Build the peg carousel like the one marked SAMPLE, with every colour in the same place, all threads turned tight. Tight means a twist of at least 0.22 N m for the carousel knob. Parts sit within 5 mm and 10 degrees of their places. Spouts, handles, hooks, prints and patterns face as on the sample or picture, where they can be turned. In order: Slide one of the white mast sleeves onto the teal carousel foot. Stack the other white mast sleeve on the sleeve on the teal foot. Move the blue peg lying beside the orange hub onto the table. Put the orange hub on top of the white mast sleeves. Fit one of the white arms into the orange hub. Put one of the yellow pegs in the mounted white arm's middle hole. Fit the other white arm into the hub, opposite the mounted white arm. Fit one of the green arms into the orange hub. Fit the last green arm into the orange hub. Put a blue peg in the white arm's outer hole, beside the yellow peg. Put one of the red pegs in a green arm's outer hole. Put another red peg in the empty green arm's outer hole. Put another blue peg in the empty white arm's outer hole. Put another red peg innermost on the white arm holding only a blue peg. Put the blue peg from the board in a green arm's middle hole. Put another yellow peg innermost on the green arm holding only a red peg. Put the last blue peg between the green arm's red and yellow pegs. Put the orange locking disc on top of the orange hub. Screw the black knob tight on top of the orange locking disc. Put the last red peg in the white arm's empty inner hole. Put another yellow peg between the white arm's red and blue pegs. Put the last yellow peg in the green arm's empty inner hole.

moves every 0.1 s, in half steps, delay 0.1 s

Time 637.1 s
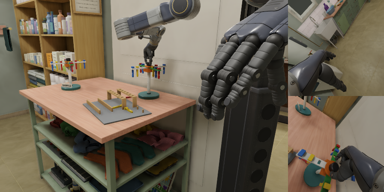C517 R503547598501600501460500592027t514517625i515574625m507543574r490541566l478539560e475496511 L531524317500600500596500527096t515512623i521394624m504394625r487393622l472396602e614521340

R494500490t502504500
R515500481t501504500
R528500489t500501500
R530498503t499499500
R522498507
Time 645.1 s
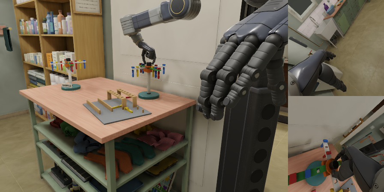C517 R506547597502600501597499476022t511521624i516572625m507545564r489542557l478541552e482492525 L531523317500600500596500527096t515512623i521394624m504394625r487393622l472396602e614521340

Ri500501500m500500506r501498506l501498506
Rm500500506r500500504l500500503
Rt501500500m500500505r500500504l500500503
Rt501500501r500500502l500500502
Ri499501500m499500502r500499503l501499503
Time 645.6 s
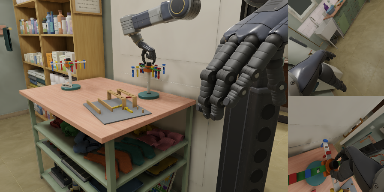C517 R506547597502600501597499476023t514520624i516573625m507544573r490541564l478540557e482492525 L531523317500600500596500527096t515512623i521394624m504394625r487393622l472396602e614521340

R504498498500492500500t501505500i500496500r500499502l501499501
R504498498500480500500t501501500i500499500m500500501l501500501
R502498498500450500500e468514449
R502500498498422500500
R502498498500420500500t500499500e464516425
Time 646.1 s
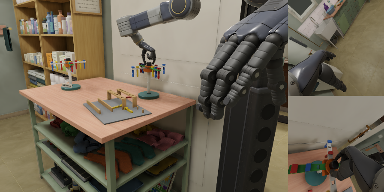C517 R506548597501600500599499512022t515521624i515572625m506544574r490540566l479539560e476495514 L531523317500600500596500527096t515512623i521394624m504394625r487393622l472396602e614521340

R504496498500434500500
R504498498500462498500
hold
hold
R502500502500500500500
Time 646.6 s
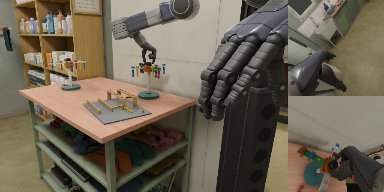C517 R507547597501600501591498542022t515521624i515572625m506544574r490540566l479539560e472496506 L531523317500600500596500527096t515512623i521394624m504394625r487393622l472396602e614521340

hold
Rt500503500i500498500
Rt500505500i500491500
R502500500500502500500i500496500
R502500500500508502500t500501500i500496500
R502500500500512502500t501508498i501493498m500500499l500500499
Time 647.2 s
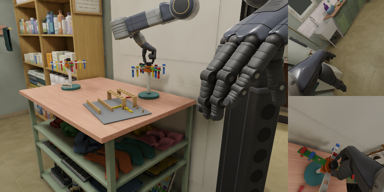C517 R507547597502600501591498541017t515524625i515568625m506544574r490540566l479539560e472496507 L531524317500600500596500527096t515512623i521394624m504394625r487393622l472396602e614521340

R502498500500518500500t501518495i502482495m500500497r500500497l500500497
R502498500500524500500t503527491i504474490
R502498500500530500500m500500497r500500497l501500497
R502498500500534500500t506526491i503474490m500500497r500500497l501501498e511484530
R502498498500536500500m500500497l501501498
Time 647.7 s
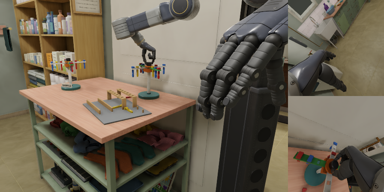C517 R507547597502600501598498520014t511526624i517567625m506544571r490540562l479539556e475495513 L531523317500600500596500527096t515512623i521394624m504394625r487393622l472396602e614521340

R504498498500536502500t510527492m500500497r500500497l500500498
R502498500502534502500
R502498500500530502500t512526491i504476491m500500497r500501497l500500498
R502498500500522500500
R502498502500516500500t514526491m500500497r500501498l500501498
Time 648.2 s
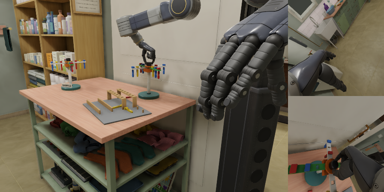C517 R507547596501600501599499490013t508527623i515565625m507544566r490540558l479540553e479493520 L531523317500600500596500527096t515512623i521394624m504394625r487393622l472396602e614521340

R502498502500510500500
Rt516526491m500501498r500501499l500501499
hold
hold
R502500500500500500500t518526491r499501499l500501499
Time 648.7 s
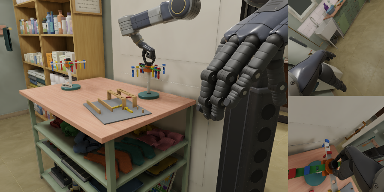C517 R507547596502600501599498485013t507528623i515565625m507545563r490542557l478541551e480492522 L531524317500600500596500527096t515512623i521394624m504394625r487393622l472396602e614521340

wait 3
Rt515525491i504478492r500501500
Rt509512497i502489497
Rt500499500i499500500r500499500
Rt500498500i499501500r500499500
Rt500498500i499502500
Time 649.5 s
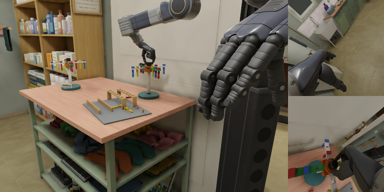C517 R507547596502600501599498485015t508526623i515567625m507545563r490542556l478542550e480493521 L531524317500600500596500527096t515512623i521394624m504394625r487393622l472396602e614521340

Rt501497500i500503500
Rt503494500i500506500m500499503r500499502l501498502
Rt505495501m500499506r500499506l500499503
Rt505497501i500502500m500500506r500499505l501498506
Rt504500501m500500506l500499504
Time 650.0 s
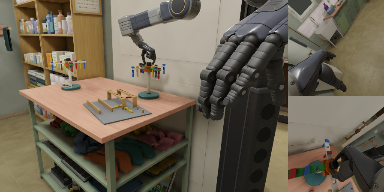C517 R506548596502600501599498485024t510520624i515573625m507544566r490541558l478541552e480493522 L531523317500600500596500527096t515512623i521394624m504394625r487393622l472396602e614521340

Rm500499505r500500502l500500502
Rr500500502l500500502
Rr500500502
Rt501501500m499500501r500500504l501499503
R502498502500496500500t501504499i501498500r500500503
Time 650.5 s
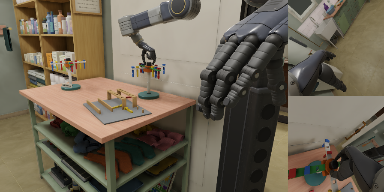C517 R507548596502600501599498485023t514520625i515573625m507543573r490540564l478540558e480493522 L531523317500600500596500527096t515512623i521394624m504394625r487393622l472396602e614521340

R502496504500486502500t501509498i501493499m500501499r500500499l501500499
R502496504500464502500t500499500i500500501m500501501r500500501l500500501
R502498500500436500500t500497501r500500501l500500501
R502496498500430498500t500496501l500500501e468514433
R504496498500440498500t500499500
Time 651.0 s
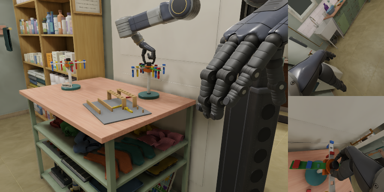C517 R507547597501600501598499519022t515521624i515573626m506544574r490540566l479539560e474496511 L531523318500600500596500527096t515512623i521394624m504394625r487393622l472396602e614521340

R504498498500462500500i500500499
R504500500500484500500
R502500502
hold
hold
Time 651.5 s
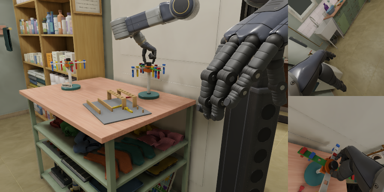C517 R507547597501600501591499542022t515521624i515573625m506544574r490540566l479539560e472496507 L531523317500600500596500527096t515512623i521394624m504394625r487393622l472396602e614521340

hold
Rt500504500i500496500
R502500500500502500500
R502500500500508500500t500504500
R504500500500514500500t500499500i500496500
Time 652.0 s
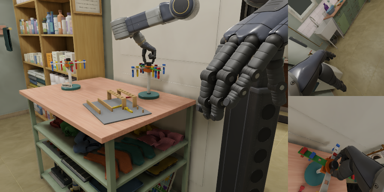C517 R506547597502600501592498539018t515524624i515569625m506544574r490540566l479539560e473496507 L531524317500600500596500527096t515512623i521394624m504394625r487393622l472396602e614521340

R504500500500518500500
R502498500500524502500i499496500
R502498500500530502500t501510498i500494498m500500499r500500499
R502500500500534500500t502526493i503478492m500500497r500500497l500500498
R502500500500536500500t505539484i506465483l501500497
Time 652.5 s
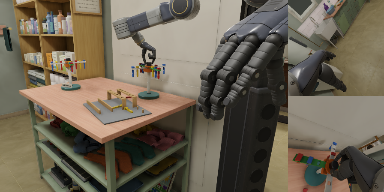C517 R507547597501600501598499519017t514524624i515567625m506544574r490540566l479539560e475496512 L531523317500600500596500527096t515512623i521394624m504394625r487393622l472396602e614521340

R502498498500536500500t506541482i507462481m500500497r500500497e515484534
R504498498500532500500m500500497r500500497l501501497
R504498498500528502500t509540482m500500497r500500497
R504498496500522502500t510537484i505465483m500500497r500500497l500500498
R502498496500516502500t512538483i506464482m500500497r500501497l500500498
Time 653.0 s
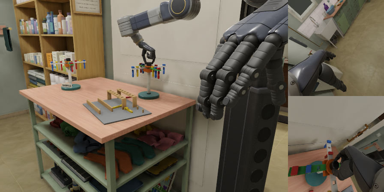C517 R507547597502600501599499488013t509526623i517565625m506544568r490540560l479540555e480493521 L531523318500600500596500527096t515512623i521394624m504394625r487393622l472396602e614521340

Rt513540482i505463481m500500497l500500498
Rt514540482m500500497r500501497l500501498
R502496496500502500500m500500497l500501498
hold
Rt515540481i505463481m500501498r499501499l500501499
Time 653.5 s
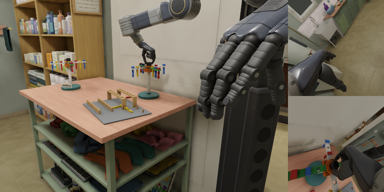C517 R507547597502600501599498484013t509527623i518565625m506544563r490541557l478541551e480493523 L531523318500600500596500527096t515512623i521394624m504394625r487393622l472396602e614521340

Rt512531489i502471488m500501499r500501499
Rt504511498i500489497m500500501r500501500
Rt500499500i500501500r500499501l500499501
R502498500t499498500i499502500
Rt500498500i500503500
Rt500497500i500503500
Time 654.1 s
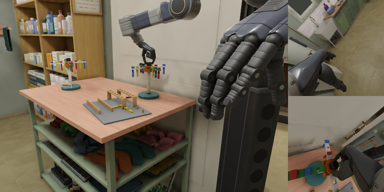C517 R507547597502600501599499484018t509524624i518568625m506544564r490541557l478541552e480492523 L531523317500600500596500527096t515512623i521394624m504394625r487393622l472396602e614521340

Rt503494500i498506500m500499504r500500502l501499502
Rt505496500i498504500m500500506r500499506l501498503
Ri498502500m500500506l501499505
Rt503501500m500500506r500500503
Ri499500500r500500502
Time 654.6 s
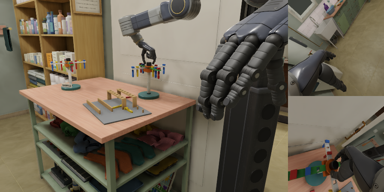C517 R507547597501600501599499483025t513519624i516573625m506544570r490540563l479539556e480492523 L531523317500600500596500527096t515512623i521394624m504394625r487393622l472396602e614521340

Rr500500502l500500502
Rm500500501r500500502
R502500498500498500500t501499500i500501500m500500501r500500502l500500502
R502500498500490500500t501505500i500495500m500499500r500500501l501500500
R502502498500476500500t501501500i500499500m500500501r500500501l501500501
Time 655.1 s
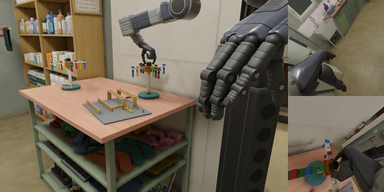C517 R506547597502600501599499487023t515521624i516573625m506543574r490540566l479539559e480493521 L531523317500600500596500527096t515512623i521394624m504394625r487393622l472396602e614521340

R502502498500450500500t501508499i501492499m500500499r500500499l500500499e470510447
R502498498500424500500t500499500i499501500m500501500r500500501l500500501
R502496496498414500500t500498501
R504498498498412498500t499496501i499503501m500500501r500500501
R504498500500414498500i500501500e478494445
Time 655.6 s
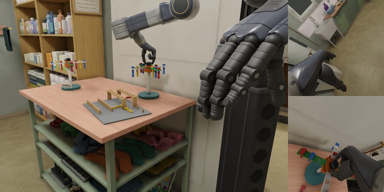C517 R506547597501600500586499551022t515521624i515572625m506544574r490540566l479539560e472497505 L531524317500600500596500527096t515512623i521394624m504394625r487393622l472396602e614521340

R504498500500418500500
R502500500500428500500t500501500
R502500500500440498500
R502498500500462498500
hold
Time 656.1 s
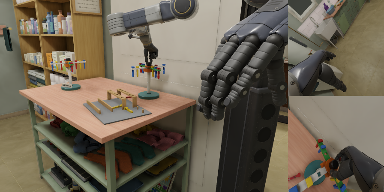C517 R507547597501600501542499591021t515522625i515572625m506543574r490540566l479539560e469492500 L531523317500600500596500527096t515512623i521394624m504394625r487393622l472396602e614521340

Rt500499500
R502500500500500500500
Rt500503500i500498500
Rt500505500i500496500
Rt500505500i500496500
Rt500505500i500496500
Rt500504499i500496499l500500499
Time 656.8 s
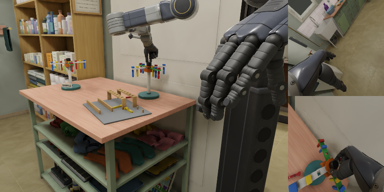C517 R506547597501600501541499591017t515525625i515570626m506543574r490540566l479539560e469492500 L531524317500600500596500527096t515512623i521394624m504394625r487393622l472396602e614521340

R504500500500502500500t501517495i502484495m500500498r500500497l500500498
Rt503528490i504473490m500500497l501500497
R502500500500506500500t504532487i505469487m500500497r500500497
R504498500500512500500t504532487m500500497r500500497l501501497
R504498500500522500500i505469488m500500497r500500497e500502498
R504498500500532500500m500500497r500500497l500500498
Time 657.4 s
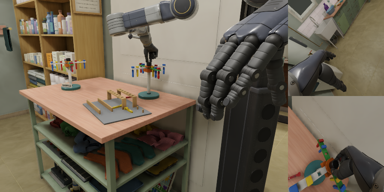C517 R506547597501600501547499588013t513527624i515568625m506544570r490540562l479539556e469492499 L531523317500600500596500527096t515512623i521394624m504394625r487393622l472396602e614521340

R506498500500538500500m500500497r500500497l500500498
R506498498500540502500t510532488m500500497l500500498
R504498498502538502500t511533487m500500497r500501497l500501498
R502498500500538500500
R502498500500538500500t512533487i505472488m500501498l500501498e507500520
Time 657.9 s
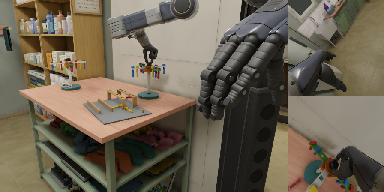C517 R507548597501600501574498567013t509527624i515566625m507544565r490541558l479540553e471496502 L531523317500600500596500527096t515512623i521394624m504394625r487393622l472396602e614521340

R502498500500538500500t514533487m500501498r499501499
R502498500502534500500
R500498502502530502500t516533487i500471488m500501499r500502499l500501499
R500498504500524502500
R502498502498518500500t517533487r500501499
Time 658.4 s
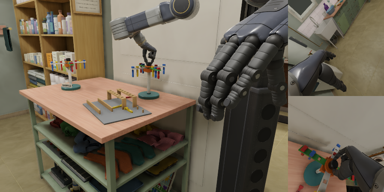C517 R507547596502600501590498543012t508528623i520566625m507545563r490542556l478541551e472496506 L531524317500600500596500527096t515512623i521394624m504394625r487393622l472396602e614521340

R502498500500510500500t520533487i504473489
hold
Rt522534486i505474489
hold
Rt518529489i503477491
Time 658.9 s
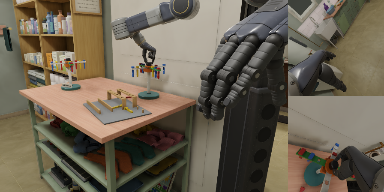C517 R507547596502600501593498536013t508528623i518565625m507545563r490543556l478542550e473496507 L531524317500600500596500527096t515512623i521394624m504394625r487393622l472396602e614521340

Rt507512498i498489497
Rt498499500i499500500
Rt499498500i499502500
Rt500497500i499503500
Rt501497500i499503500
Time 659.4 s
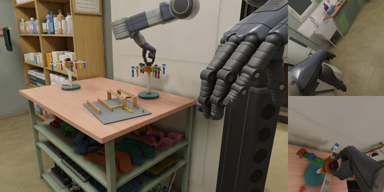C517 R507547597502600501593498536017t506525624i516568625m507545563r490543556l478542550e473496508 L531523317500600500596500527096t515512623i521394624m504394625r487393622l472396602e614521340

Rt504493500i499506500m500499504r500499504l501498502
Rt506495500m500498507l501498505
Rt506498500i500502500m500498507r500498506l500499504
Rm500500506r500499504l499501504
Rt503501500m500500504r500500504l500499504
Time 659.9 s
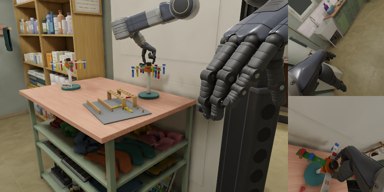C517 R507547597502600501593498536024t513519624i515574625m507543570r490541561l478540555e473496508 L531523317500600500596500527096t515512623i521394624m504394625r487393622l472396602e614521340

Rt502500501m500500503r500500502l501499504
Rt501500501r500500502
Rr500500502
Rr500500502
R502498500
R502490500
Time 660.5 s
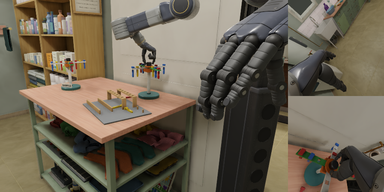C517 R507547597502600501593498536024t515520625i516573625m507543574r490541566l479539559e473496508 L531523317500600500596500527096t515512623i521394624m504394625r487393622l472396602e614521340

R502480500
R502476500
R502474500e494480502
R504482500
hold
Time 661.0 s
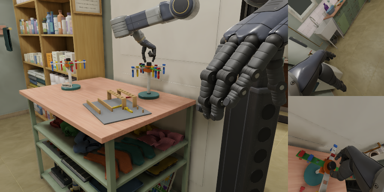C517 R506542597502600501593498536024t515520625i516573625m507543574r490541566l479539559e472493508 L531524317500600500596500527096t515512623i521394624m504394625r487393622l472396602e614521340

hold
R492498500498496500500t500503500i499499500
R480498501496490498500t500506500i499496500
R462496499496482494500i500496500
R448494500494476490500i500496500
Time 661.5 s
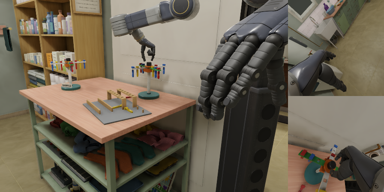C517 R503542597503600499591498541018t515524625i515571625m507543574r490541566l479539559e471493507 L531523317500600500596500527096t515512623i521394624m504394625r487393622l472396602e614521340

R440494500492472488500t501504499i501496499
R436496500492468488500t501514496i502487497m500500498r500500498l500500498e496498488
R436502500492468488500t500503499i500498500m499500500r500499500l500500501e496496488
R436508500492468488500t500508498i500493499m500500499r500500498l500500499e498500494
R440520502492468488500t500492502i499506502m500500502r500500501l500500501e500506500
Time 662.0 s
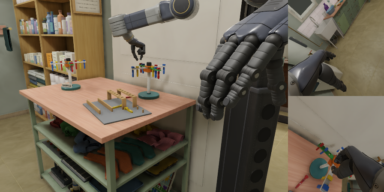C517 R486541597515599494576492565005t515533623i516563624m506543573r490540565l479539559e471493504 L531524317500600500596500527096t515512623i521394624m504394625r487393622l472396602e614521340

R442532504492468490500
R448544504492468490500
R454550503492468488500
R464558501492470488500
R476564499492470490500
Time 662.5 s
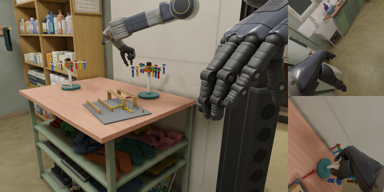C517 R473551598527596492554491584014t515526624i515567626m506543575r490540566l478539560e472497505 L531523317500600500596500527096t515512623i521394624m504394625r487393622l472396602e614521340

R488568496492470492500
R496570492494472490500e510530490
R504572488494472490500
R510574488494472492500
R514576488494474492500
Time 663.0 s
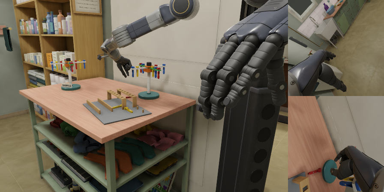C517 R470572596540592495525495597014t515526624i515567626m506543575r490540566l478539560e476508503 L531523317500600500596500527096t515512623i521394624m504394625r487393622l472396602e614521340

R514576488494474490500
R514574488492474490500
R514570490494476492500e518528495
R512554492496482494500
R508536492496488496500
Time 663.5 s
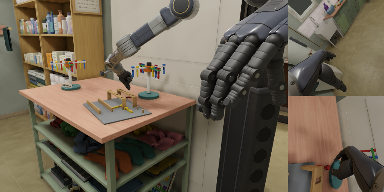C517 R473590593548588499503499600014t515526624i515567626m506543575r490540566l478539560e480516502 L531523317500600500596500527096t515512623i521394624m504394625r487393622l472396602e614521340

R504516498498494498500
hold
hold
hold
R510510500
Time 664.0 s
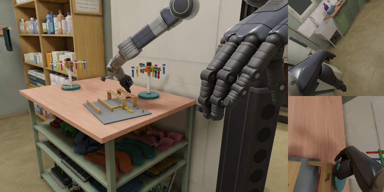C517 R474596592550587500498501600014t515526624i515567626m506543575r490540566l478539560e482518502 L531523317500600500596500527096t515512623i521394624m504394625r487393622l472396602e614521340

R518524499502498500500
R520530499
R518526499
R512514500
hold
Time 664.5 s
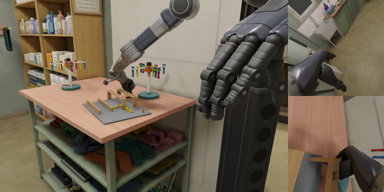C517 R478602592550587501497501600014t515526624i515567626m506543575r490540566l478539560e485522502 L531523317500600500596500527096t515512623i521394624m504394625r487393622l472396602e614521340

R502500500
hold
Rt500504500i500495500
Rt500505500
Rt499505500i500494500
Rt499504500i500494500
Rt500504500i501494500
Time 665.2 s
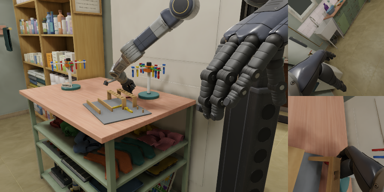C517 R478602592550587501497500600006t515531624i516561626m506543575r490540566l478539560e485522502 L531523317500600500596500527096t515512623i521394624m504394625r487393622l472396602e614521340

Rt500504500
Rt500501500i500497499
Rt500504499i500494498m500500498r500500498l501500499
Rm500500497r500500497l501500497
Rt501506498i501494498m500500497
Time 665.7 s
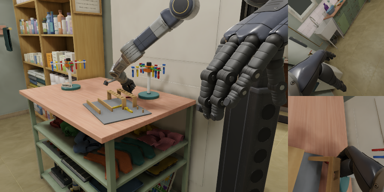C517 R478602592550587501497500600003t515533625i516558626m506543574r490540565l479539559e485522502 L531524317500600500596500527096t515512623i521394624m504394625r487393622l472396602e614521340

Rm500500497r500500497l500500498
Rm500500497l500501498
Rt500505499i501495499r500501498
hold
hold
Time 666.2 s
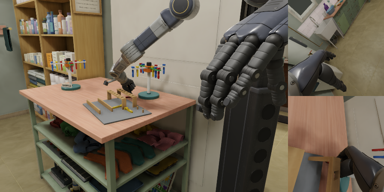C517 R478602592550587501497500600003t515533624i516558626m506543569r490541561l479540555e485522502 L531523317500600500596500527096t515512623i521394624m504394625r487393622l472396602e614521340

R496486498
R490472498
R478452497500506500500
R468436495500512500500
R458422493500516500500e468454507
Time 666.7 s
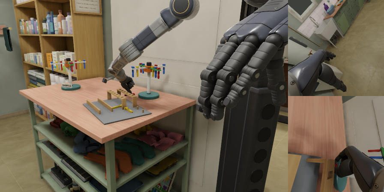C517 R474594592550587500500500600002t515533624i516558626m506543569r490541561l479540555e481518501 L531523317500600500596500527096t515512623i521394624m504394625r487393622l472396602e614521340

R456414489500522500500e468446515
R458410485500524500500
R465410479500526498500
R483418461498530498500
R504432442498534500500
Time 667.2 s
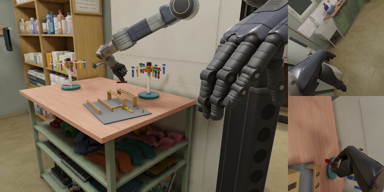C517 R463571587549587489522500598002t515533624i516558626m506543569r490541561l479540555e474505502 L531523317500600500596500527096t515512623i521394624m504394625r487393622l472396602e614521340

R530458425500532500500e476488435
R549480416500528500500e483504416
R561494416500526500500e493512416
R565502420500524498500e500514424
R568512426498524498500e506516434
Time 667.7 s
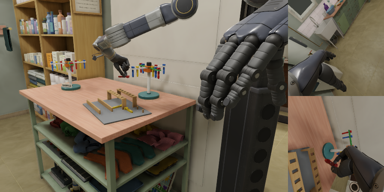C517 R472563565543587476548500588002t515533624i516558626m506543569r490541561l479540555e470505481 L531524317500600500596500527096t515512623i521394624m504394625r487393622l472396602e614521340

R566520430498526500500e510520446
R564532442500530500500e513522464
R561544456500532498500e512522486
R555556474500532498500e510522510
R548564490500530500500e511524528
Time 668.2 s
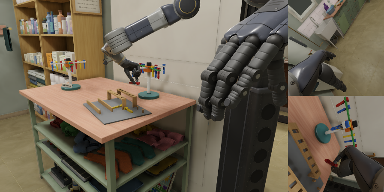C517 R487570549537587466567500574002t515533624i516558626m506543569r490541561l479540555e473510473 L531524317500600500596500527096t515512623i521394624m504394625r487393622l472396602e614521340

R540570503498530500500e511522546
R534574511498530500500e512522560
R531576517500528500500e516522566
R529570519502526500500e520520563
R522554513502520500500
